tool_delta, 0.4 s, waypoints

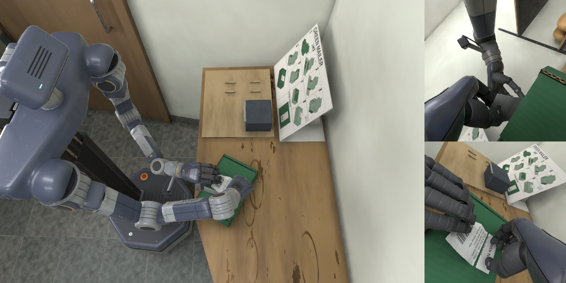R 8 1077 338, 1 100 2, 52 -2 86, 26, tips 15 27 124, 21 68 125, 4 67 125, -12 68 121, -28 70 109. L -64 1059 378, 93 37 -5, -32 86 41, 0, tips 15 -45 122, 19 -55 125, 5 -55 125, -12 -51 120, -28 -54 109. Base. Camera 2022, -7 89 46, 100 8 0

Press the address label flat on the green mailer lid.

R501500506500501500501t500499499i500500500m500500500r500501500l500500500 L500494500t500503500i499496500m500497500r500496500l500496500 B500500500
